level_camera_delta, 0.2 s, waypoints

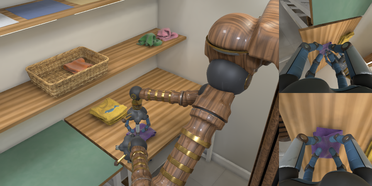R -42 1131 1285, 0 100 0, -2 0 100, 44, tips 0 -32 179, 32 0 179, 0 32 178, -32 0 179. L -85 1047 1045, -19 71 68, -98 -18 -9, 34, tips 0 27 179, 26 0 179, 0 -27 179, -26 0 179. Base. Camera 1196, -2 55 83, 100 3 0

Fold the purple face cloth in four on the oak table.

R503508501500500500499t500500500i501500500m500500500r500500500 L500500500500500500501t500500500i500500500m500500500r500500500 B500500500
